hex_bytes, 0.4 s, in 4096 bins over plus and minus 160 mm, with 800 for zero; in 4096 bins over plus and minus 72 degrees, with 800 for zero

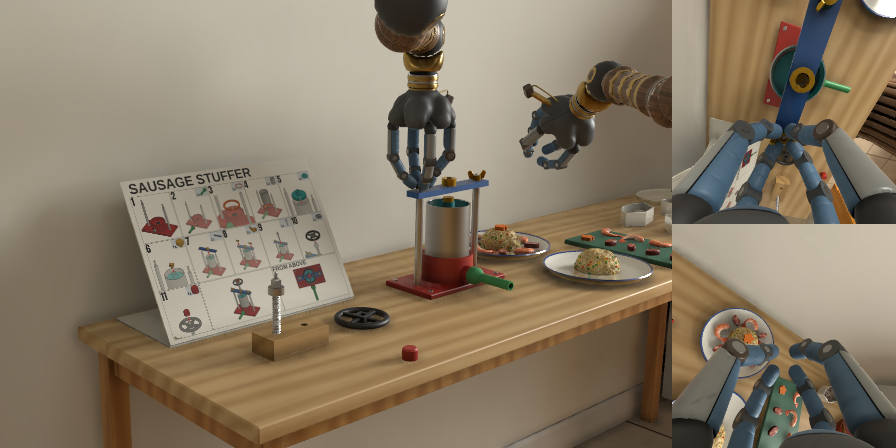R 455 343 2125, -31 61 73, 90 -8 44, 28, tips 0 -24 179, 24 0 179, 0 24 179, -23 0 179. L 169 362 1866, 0 100 2, 98 -1 20, 12, tips 0 15 178, 16 -1 178, -1 -17 178, -16 1 178. Base. Camera 591, 0 24 97, 100 0 0

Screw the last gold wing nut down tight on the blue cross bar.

800800800800800800DBD8008008008008008008008008008008008007FA8028037F27FBCE6FF680080080080780180E8008008008097EC7F8800800800
